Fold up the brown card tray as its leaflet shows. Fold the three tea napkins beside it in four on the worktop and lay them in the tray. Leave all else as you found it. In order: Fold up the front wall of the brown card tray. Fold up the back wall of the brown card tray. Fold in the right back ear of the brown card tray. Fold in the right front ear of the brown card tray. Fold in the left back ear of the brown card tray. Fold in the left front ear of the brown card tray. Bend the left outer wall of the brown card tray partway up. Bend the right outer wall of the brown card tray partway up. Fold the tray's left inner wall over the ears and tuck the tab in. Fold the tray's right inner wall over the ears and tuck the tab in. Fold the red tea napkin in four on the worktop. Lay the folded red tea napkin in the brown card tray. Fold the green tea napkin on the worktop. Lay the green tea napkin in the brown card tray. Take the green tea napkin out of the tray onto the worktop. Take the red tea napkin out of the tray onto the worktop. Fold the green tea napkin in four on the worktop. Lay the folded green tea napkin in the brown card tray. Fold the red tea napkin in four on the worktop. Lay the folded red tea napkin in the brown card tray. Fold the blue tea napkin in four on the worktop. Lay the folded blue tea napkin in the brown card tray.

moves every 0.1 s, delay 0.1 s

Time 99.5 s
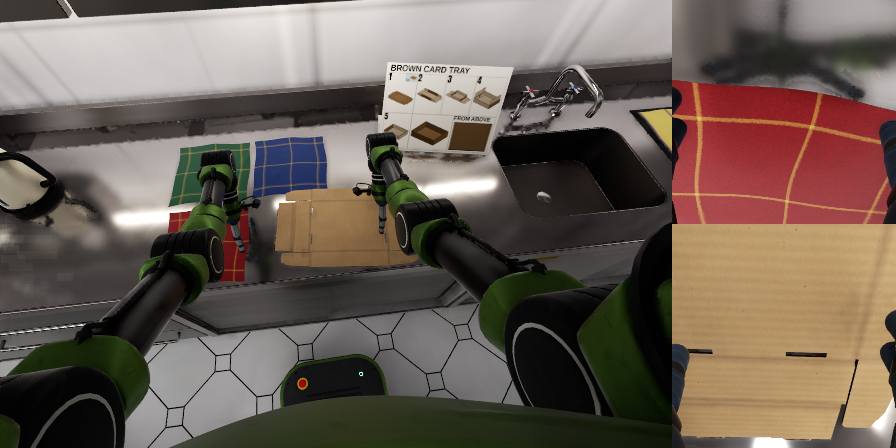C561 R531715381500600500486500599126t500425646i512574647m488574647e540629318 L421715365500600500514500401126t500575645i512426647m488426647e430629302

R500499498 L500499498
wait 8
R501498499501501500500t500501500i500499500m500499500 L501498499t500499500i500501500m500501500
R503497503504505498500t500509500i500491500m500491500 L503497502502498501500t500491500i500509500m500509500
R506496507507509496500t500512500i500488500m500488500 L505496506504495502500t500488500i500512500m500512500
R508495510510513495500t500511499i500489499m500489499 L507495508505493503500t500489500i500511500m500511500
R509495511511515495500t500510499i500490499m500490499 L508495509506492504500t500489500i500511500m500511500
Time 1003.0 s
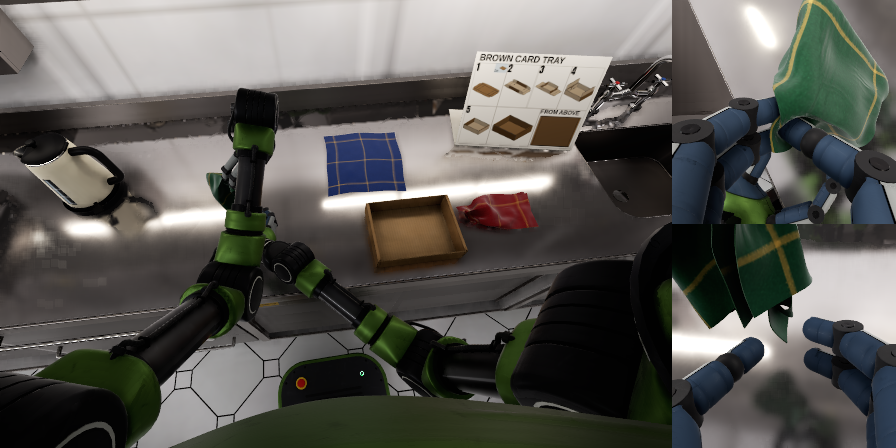C561 R444682357471540587595500531026t500478646i512521647m488521646e545655260 L437654366440576475543557570000t500504642i512494645m488495646e452639291

R497502508502500501500
hold
hold
R500499500501500500500
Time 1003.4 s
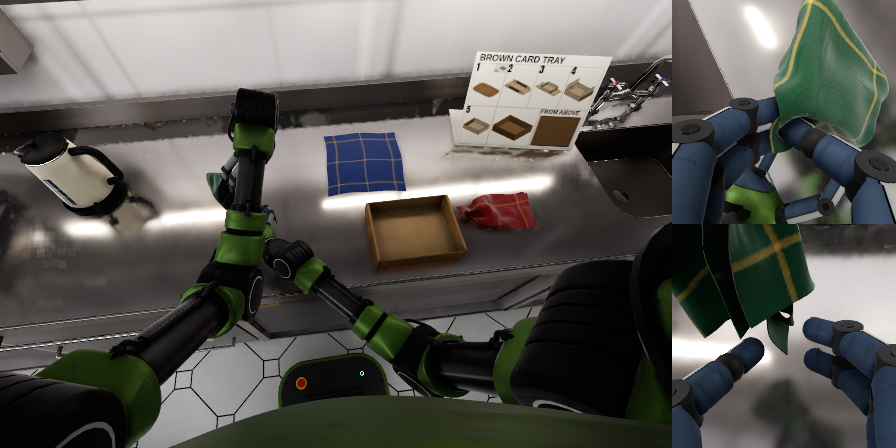C561 R443683360471538588595501531026t500478646i512521647m488521646e544655262 L437654366440576475543557570000t500504642i512494645m488495646e452639291

R500499499
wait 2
Rt500504500i500495500m500497500
Rt500505500m500496500
Rt500505500i500495500m500496500
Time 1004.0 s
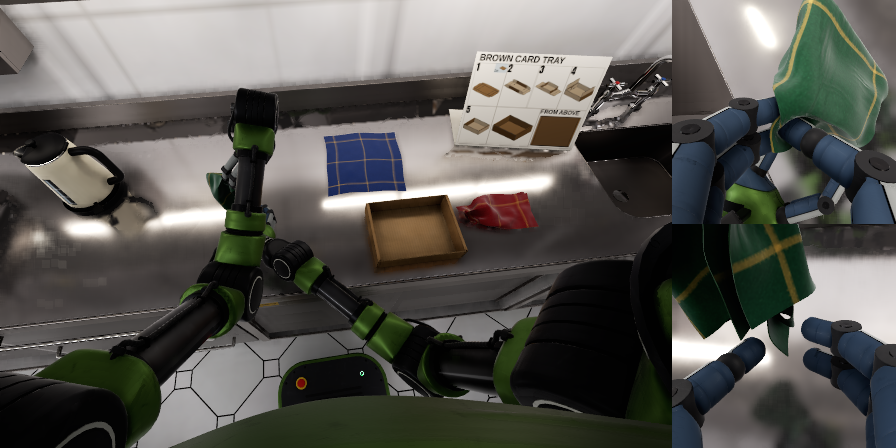C561 R443683360471537588595500531022t500480646i512519647m488519646e543655262 L437654366440576475543557570000t500504642i512494645m488495646e452639291

Rt500505500i500494500m500496500
Rt500505500i500495500m500496500
Rt500505500i500494500m500496500
Rt500505500i500494500m500496500
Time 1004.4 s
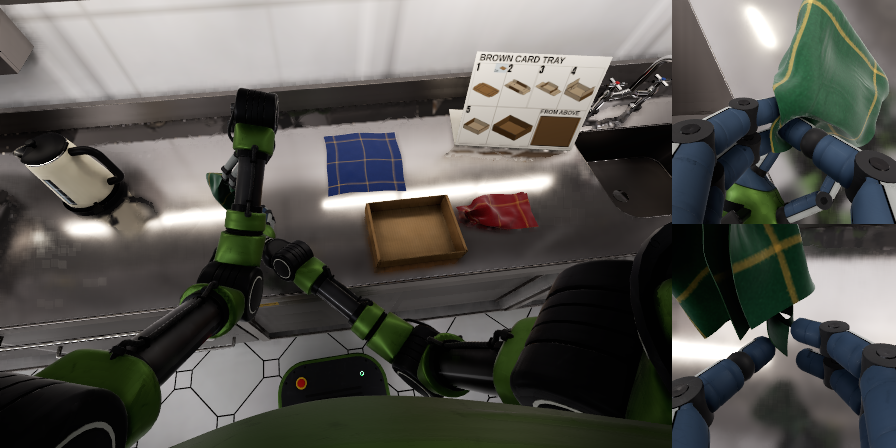C561 R443683360471537588595500531010t500486646i512513647m488514646e543655262 L437654366440576475543557570000t500504642i512494645m488495646e452639291

Rt500505500i500494500m500496500
Rt500505500i500494500m500496500
Rt500505500m500495500
Rm500495500
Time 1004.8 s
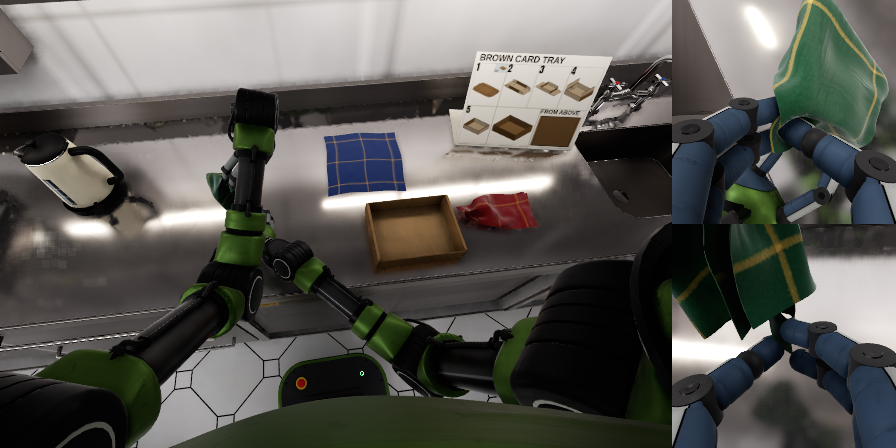C561 R443683360471537588595500531000t500492646i512506647m488510646e543655262 L437654366440576475543557570000t500504642i512494645m488495646e452639291

Rt500506500i500495499m500495500
Rm500495500
Rm500495500
Ri500497499m500497500
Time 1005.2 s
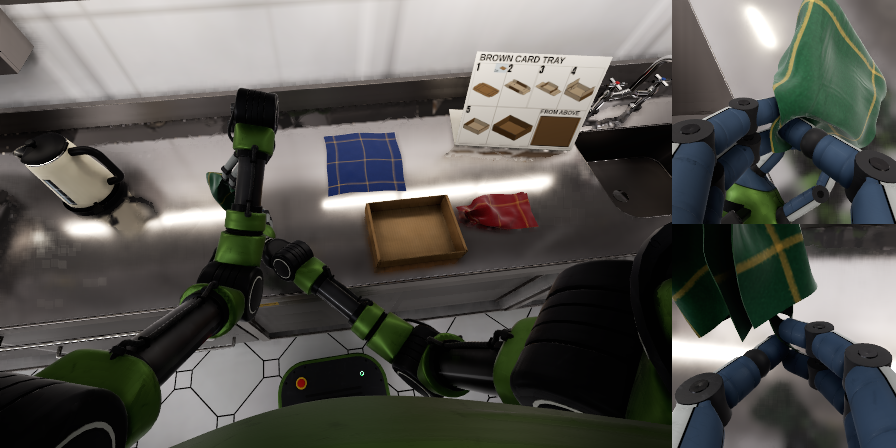C561 R443683360471537588595500531000t500495647i512505648m488505647e543655262 L437654366440576475543557570000t500504642i512494645m488495646e452639291

Rt500515492i500488494m500491495
Rt500525485i500479489m500483490
Rt500531478i500473484m500477486
hold
hold
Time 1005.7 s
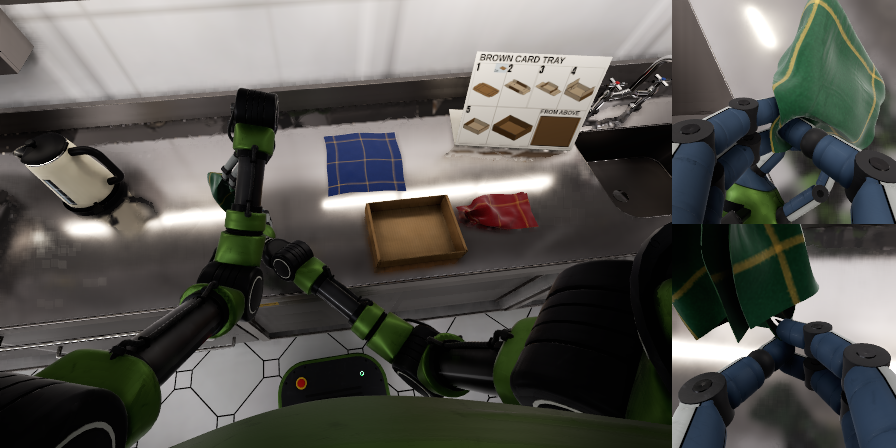C561 R443683360471537588595500531000t500499645i512504647m488502645e543655262 L437654366440576475543557570000t500504642i512494645m488495646e452639291

Rt500527481m500480488
Ri500475486
hold
hold
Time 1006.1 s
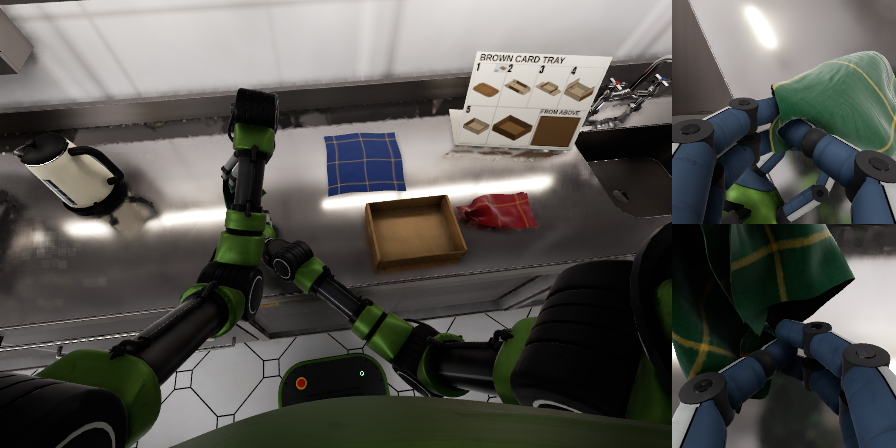C561 R443683360471537588595500531000t500500644i512503647m488501645e543655262 L437654366440576475543557570000t500504642i512494645m488495646e452639291

hold
hold
hold
hold
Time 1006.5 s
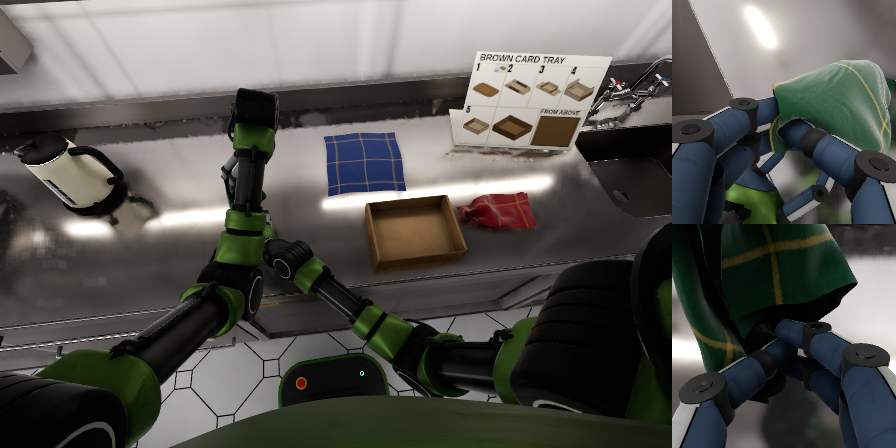C561 R443683360471537588595500531000t500500644i512503647m488501645e543655262 L437654366440576475543557570000t500504642i512494645m488495646e452639291

hold
hold
hold
hold
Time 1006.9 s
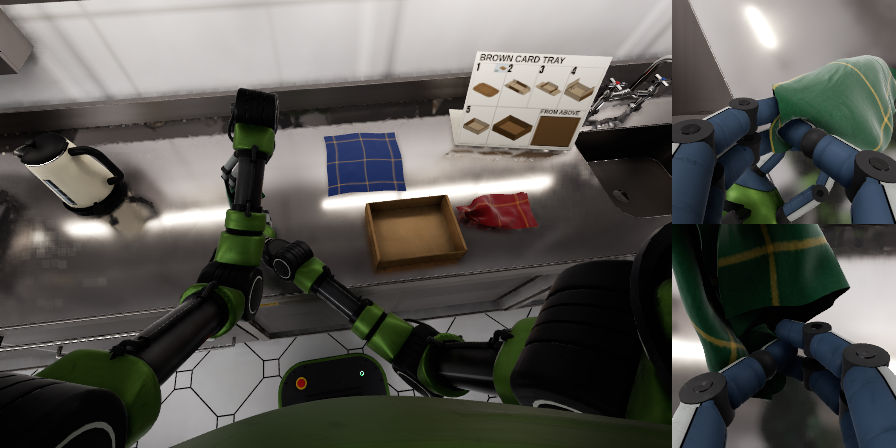C561 R443683360471537588595500531000t500500644i512503647m488501645e543655262 L437654366440576475543557570000t500504642i512494645m488495646e452639291

hold
hold
hold
hold
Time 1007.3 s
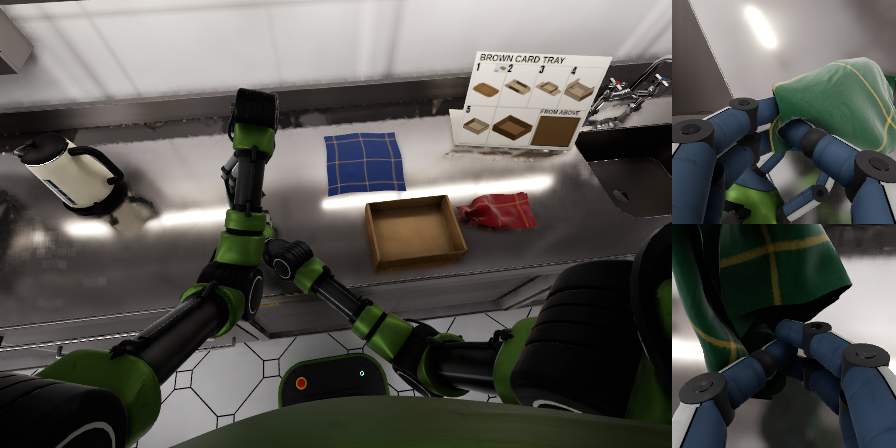C561 R443683360471537588595500531000t500500644i512503647m488501645e543655262 L437654366440576475543557570000t500504642i512494645m488495646e452639291

hold
hold
hold
hold
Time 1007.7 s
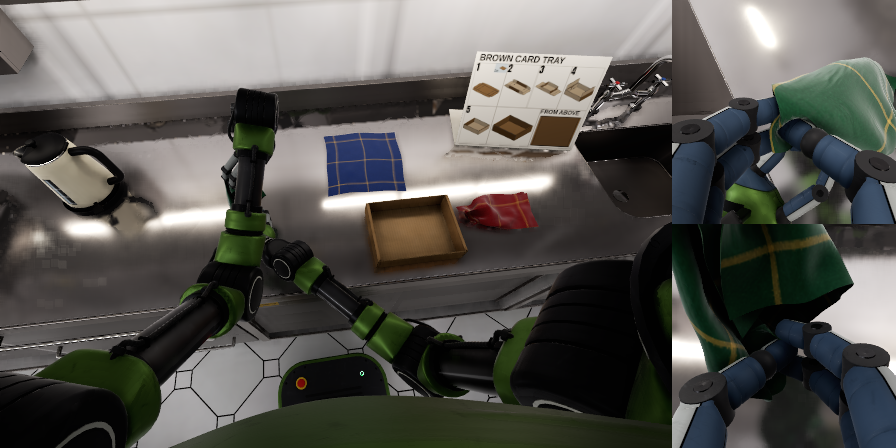C561 R443683360471537588595500531000t500500644i512503647m488501645e543655262 L437654366440576475543557570000t500504642i512494645m488495646e452639291

Rt500524483i500477487m500482490
Rt500507493i500493494m500498496
Rt500482501i500515500m500521502
Rt500469502i500530500m500527502
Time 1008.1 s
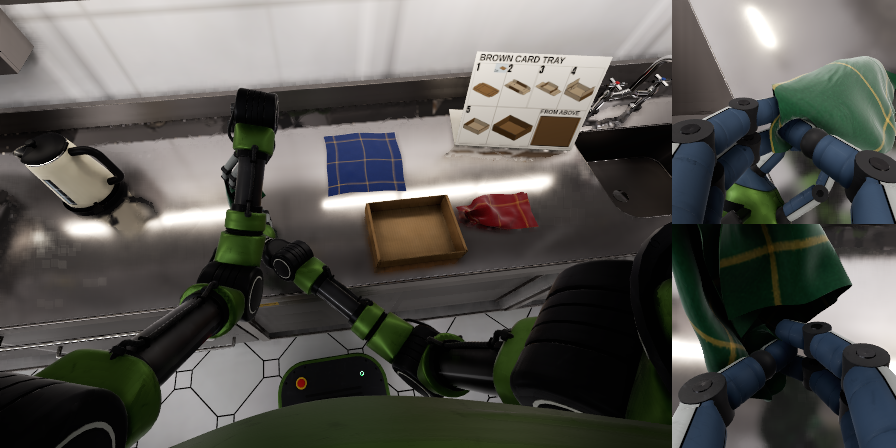C561 R443683360471537588595500531000t500500644i512503647m488502645e543655262 L437654366440576475543557570000t500504642i512494645m488495646e452639291

Rt500468503i500530501m500531502
Rt500476501i500522500
Rt500488500i500510500
Rt500495500
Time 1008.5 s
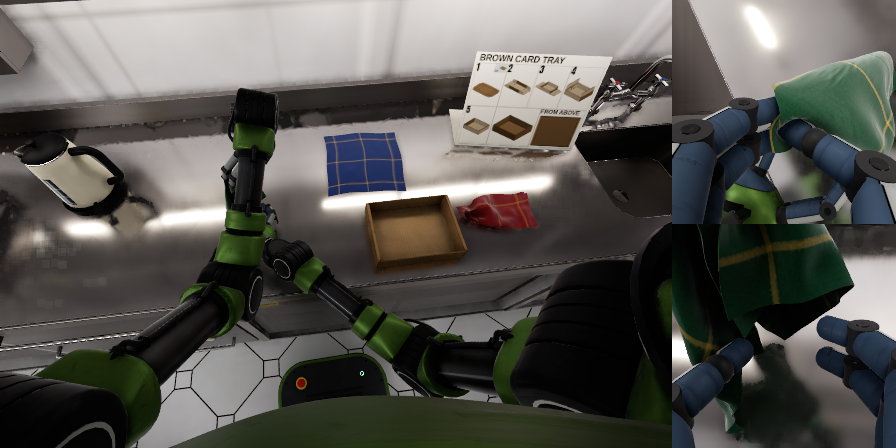C561 R443683360471537588595500531048t500467646i512532647m488532647e543655262 L437654366440576475543557570000t500504642i512494645m488495646e452639291

Rt500499500i500501500
hold
hold
hold
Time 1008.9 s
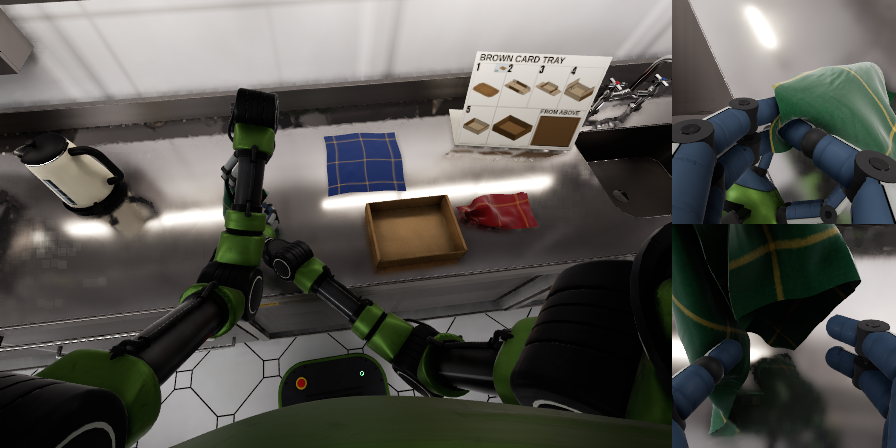C561 R443683360471537588595500531056t500463646i512536647m488536646e543655262 L437654366440576475543557570000t500504642i512494645m488495646e452639291

hold
hold
hold
hold
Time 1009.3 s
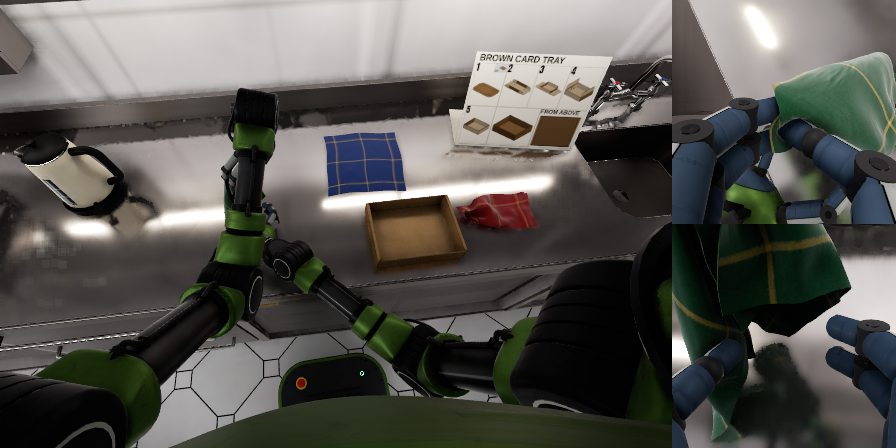C561 R443683360471537588595500531056t500463646i512536647m488536646e543655262 L437654366440576475543557570000t500504642i512494645m488495646e452639291

R501499498
R501499497
R503498494499499500500
R505497489 L500498499
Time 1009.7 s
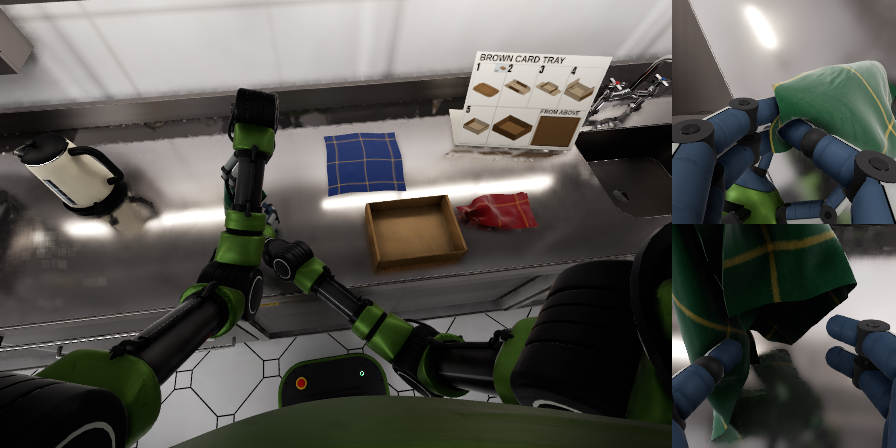C561 R443683360471537588595500531056t500463646i512536647m488536646e544655262 L437654366440576475543557570000t500504642i512494645m488495646e452639291

R508496484498498499500 L500497500501501500500
R512495479497498499500 L501495501501503499500
R514494477497497498500 L501493502502505499500
R517494479496498498500 L501491502502506499500
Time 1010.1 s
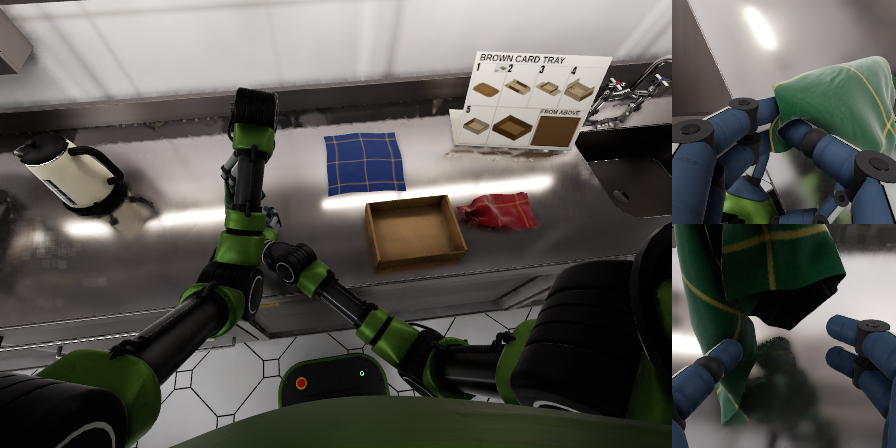C561 R445682356470539587595500533056t500463646i512536647m488536646e547656259 L437654367440576476544557569000t500504642i512494645m488495646e452639291

R518493485495498498500 L501490503503508499500
R522493492494499498500 L501489504503509499500
R527493499492500497500 L502489505504510499500
R536493504490502496500 L502489506504510498500
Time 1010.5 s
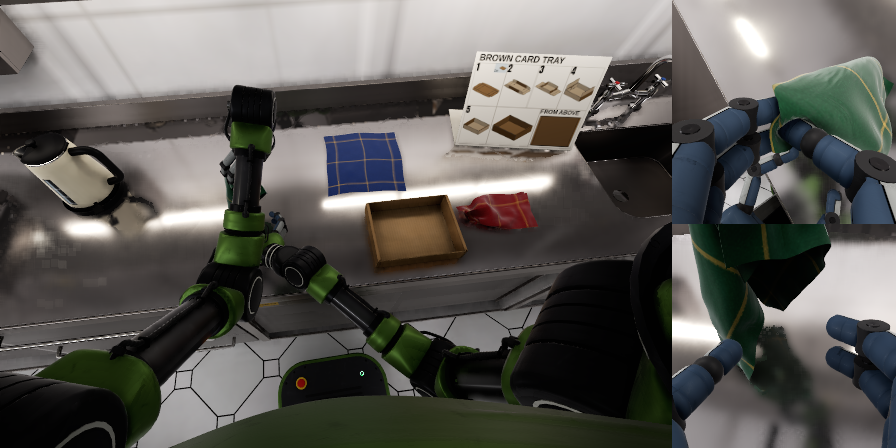C561 R451681351469544584594500535056t500463646i512536647m488536646e552656255 L438651368439577482550555567000t500504642i512494645m488495646e452639291

R544492507487503495500 L503489507505512497500
R551492508485504495500 L504489509507513497500
R555492509483505494500 L505488510508515496500
R556492510482505494500 L506488511510516495500
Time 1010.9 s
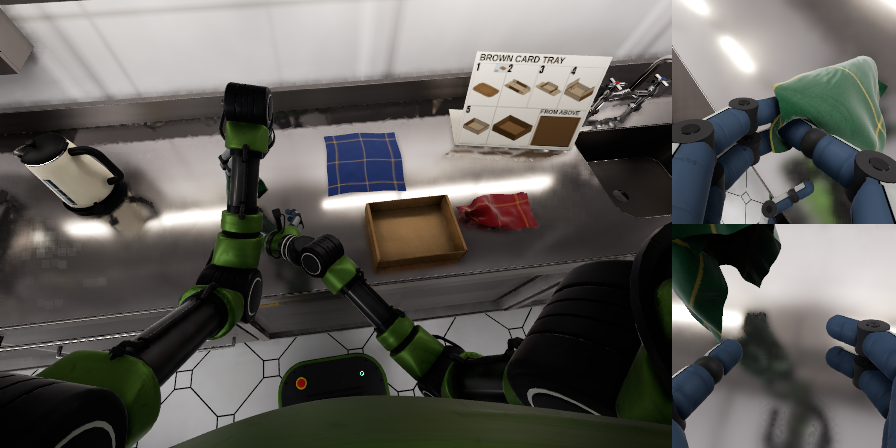C561 R463679352473556578594500533056t500463646i512536647m488536646e555656252 L438648371440580494559550563000t500504642i512494645m488495646e452640290

R555493510481505494500 L507488512510517494500
R551494511481505494500 L508489513511518493500
R545495510481505494500 L508490514510518493500
R538496510482505494500 L507491514510517492500
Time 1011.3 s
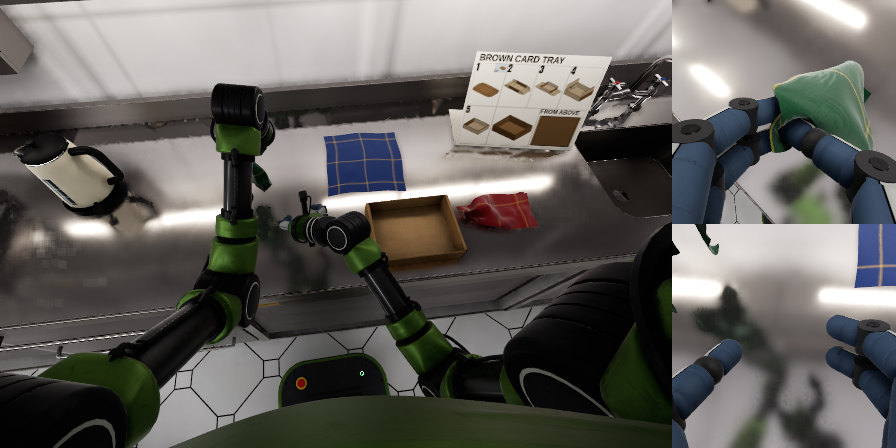C561 R480677356480572567596501528056t500463646i512536647m488536646e554656252 L440645375445583512573540556000t500504642i512494645m488495647e450641288

R532497511483505495500 L506492513509516492500
R528499513483505495500 L506493512508515492500
R525499515483504496500 L506494511507514493500
R523499516484504496500 L506494511507512493500
